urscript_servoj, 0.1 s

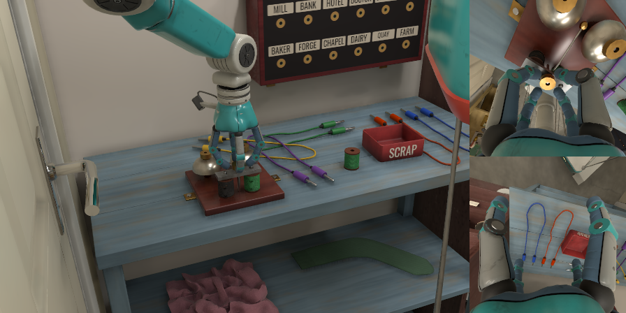R joints 58 -2 -43 57 40 -97 -37, 483 14 981, 0 0 -100, 0 100 0, 126, tips 0 -73 123, 72 0 123, 0 72 123, -72 0 123. L joints -4 80 -36 108 65 -57 -132, 250 504 883, -1 0 -100, 93 36 -1, 30, tips 0 22 123, 22 0 123, 0 -22 123, -22 0 123. Torso joints 618. Base. Camera -566 302 1324, 86 22 -45, 22 -97 -5
servoj([1.0170, -0.0282, -0.7586, 1.0028, 0.7059, -1.6922, -0.6434]) # right
rq_move(0) # right
set_thumb([0.000, -0.073, 0.123]) # right
set_index([0.072, 0.000, 0.123]) # right
set_middle([0.000, 0.072, 0.123]) # right
set_ring([-0.072, 0.000, 0.123]) # right
servoj([-0.0739, 1.3979, -0.6212, 1.8808, 1.1394, -0.9963, -2.3059]) # left
rq_move(193) # left
set_thumb([0.000, 0.022, 0.123]) # left
set_index([0.022, 0.000, 0.123]) # left
set_middle([0.000, -0.022, 0.123]) # left
set_ring([-0.022, 0.000, 0.123]) # left
set_torso([0.618])
set_base([0.000, 0.000, 0.0000])

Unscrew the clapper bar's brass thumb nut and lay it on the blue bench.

servoj([-0.0323, 1.4197, -0.6865, 1.8830, 1.1432, -0.9679, -2.6579]) # left
rq_move(202) # left
set_thumb([0.000, 0.018, 0.123]) # left
set_index([0.018, 0.000, 0.123]) # left
set_middle([0.000, -0.018, 0.123]) # left
set_ring([-0.017, 0.000, 0.123]) # left
set_base([0.000, 0.000, 0.0003])
